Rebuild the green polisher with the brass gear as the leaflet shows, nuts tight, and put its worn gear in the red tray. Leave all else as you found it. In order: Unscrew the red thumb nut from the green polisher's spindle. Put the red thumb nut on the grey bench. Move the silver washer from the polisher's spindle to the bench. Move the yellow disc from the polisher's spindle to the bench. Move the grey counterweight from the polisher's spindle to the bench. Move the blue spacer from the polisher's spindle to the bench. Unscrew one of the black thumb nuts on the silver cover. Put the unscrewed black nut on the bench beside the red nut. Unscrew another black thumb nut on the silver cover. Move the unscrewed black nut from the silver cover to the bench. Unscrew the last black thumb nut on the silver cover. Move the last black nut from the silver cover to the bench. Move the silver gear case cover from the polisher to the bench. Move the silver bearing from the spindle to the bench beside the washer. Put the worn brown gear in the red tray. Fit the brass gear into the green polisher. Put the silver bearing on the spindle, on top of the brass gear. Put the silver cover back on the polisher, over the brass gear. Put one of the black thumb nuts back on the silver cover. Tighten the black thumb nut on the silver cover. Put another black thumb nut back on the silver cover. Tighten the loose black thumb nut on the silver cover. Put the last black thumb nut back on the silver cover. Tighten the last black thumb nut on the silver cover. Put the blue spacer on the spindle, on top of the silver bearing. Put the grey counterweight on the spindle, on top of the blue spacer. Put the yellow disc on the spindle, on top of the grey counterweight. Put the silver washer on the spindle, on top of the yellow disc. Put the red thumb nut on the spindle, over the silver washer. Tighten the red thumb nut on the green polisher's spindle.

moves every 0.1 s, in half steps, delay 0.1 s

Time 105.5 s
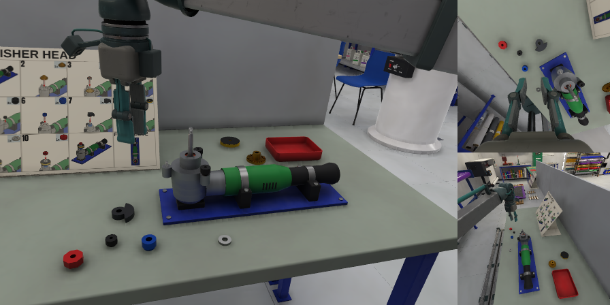C526 R464549376500600500533500594027e486495367

R587486613500648500500
R589496615500650500500
R586502612500646500500
R573516596499626499500
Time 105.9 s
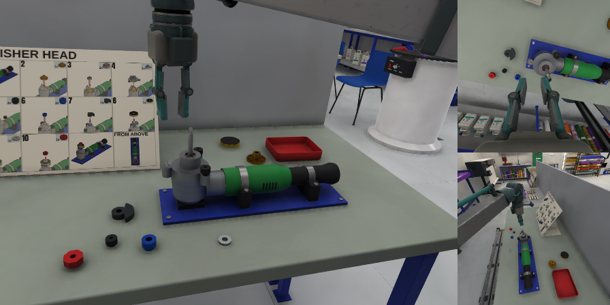C526 R479546396499600500595501532027e502492386

R557534576500600500500
R535558547500562500500
R517576523501532499500
R506584509
